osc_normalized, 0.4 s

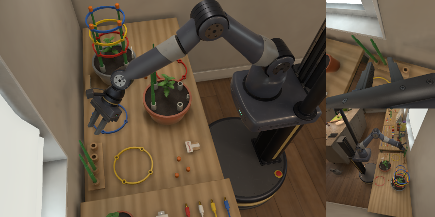R 761 114 299, 59 35 -73, 52 -86 0, 32. Base. Camera 598 684 1213, -9 -55 -83, -98 17 -1

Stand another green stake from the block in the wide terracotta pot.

[0.115, 0.145, -0.099, 0.006, -0.010, 0.033, 0.42, 0.000, 0.000, 0.000]
